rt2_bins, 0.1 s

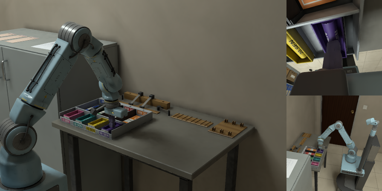R 526 -17 45, 0 0 -100, 1 -100 0, 0. Base. Camera -616 -1133 724, 73 60 -32, 63 -78 -1

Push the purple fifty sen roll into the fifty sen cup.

0 128 127 134 128 128 128 255 128 128 128
